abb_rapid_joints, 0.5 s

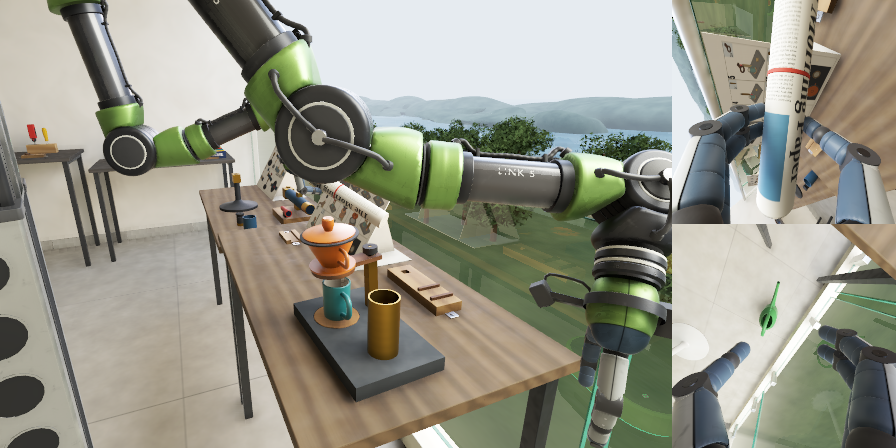R joints 44 30 56 -36 -102 -67, 422 -632 143, 0 0 -100, 93 37 0, 75, tips 0 -47 145, 12 45 147, -12 45 147. L joints -28 4 109 -12 -110 27, 544 78 259, 72 16 -67, -69 6 -73, 36, tips 0 27 144, 12 -26 146, -12 -26 146. Torso joints 817. Base. Camera -18 -744 471, 56 77 -31, 80 -59 -1
T_ROB_R: MoveAbsJ [43.5,29.9,55.7,-36.5,-102.0,-67.4], vmax, fine, tool0;
T_ROB_R: g_MoveTo 74.8;
T_ROB_R: Set_thumb [0.0,-46.7,145.0];
T_ROB_R: Set_index [11.5,45.5,146.8];
T_ROB_R: Set_middle [-11.5,44.9,146.6];
T_ROB_L: MoveAbsJ [-27.7,3.6,108.7,-12.1,-110.2,27.2], vmax, fine, tool0;
T_ROB_L: g_MoveTo 35.8;
T_ROB_L: Set_thumb [0.0,26.6,143.9];
T_ROB_L: Set_index [11.5,-26.4,146.5];
T_ROB_L: Set_middle [-11.5,-26.0,145.9];
Set_torso [816.6];
Set_base [0.0,0.0,0.0];

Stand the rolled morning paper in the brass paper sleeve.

T_ROB_R: MoveAbsJ [43.5,29.9,55.8,-36.5,-102.0,-67.4], vmax, fine, tool0;
T_ROB_R: g_MoveTo 75.5;
T_ROB_R: Set_thumb [0.0,-47.0,145.0];
T_ROB_R: Set_index [11.5,45.8,146.8];
T_ROB_R: Set_middle [-11.5,45.0,146.5];
T_ROB_L: MoveAbsJ [-49.6,2.5,109.3,-48.0,-110.0,15.4], vmax, fine, tool0;
T_ROB_L: g_MoveTo 21.2;
T_ROB_L: Set_thumb [0.0,4.7,136.1];
T_ROB_L: Set_index [11.5,-6.8,139.7];
T_ROB_L: Set_middle [-11.5,-7.4,140.1];
Set_base [-0.2,-0.1,0.0];
